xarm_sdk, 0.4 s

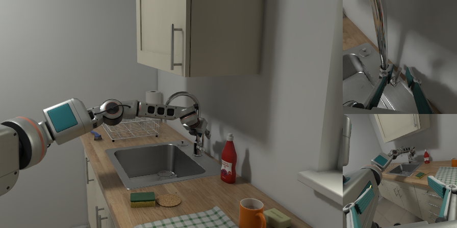R 336 -106 1219, 5 99 -15, 100 -6 -7, 144. L 613 945 1046, 5 81 -59, 99 -9 -4, 37. Camera 1118 -639 1562, -39 89 -24, 92 40 0
right.set_servo_cartesian([336.2, -106.0, 1218.9, -154.5, -80.1, 61.6])
right.set_gripper_position(849)
left.set_servo_cartesian([612.9, 945.4, 1046.2, -175.8, -54.0, 81.3])
left.set_gripper_position(219)

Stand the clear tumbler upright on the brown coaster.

right.set_servo_cartesian([336.1, -106.1, 1219.0, -154.6, -80.1, 61.6])
left.set_servo_cartesian([579.2, 871.5, 1036.4, -177.8, -50.9, 80.3])
left.set_gripper_position(300)
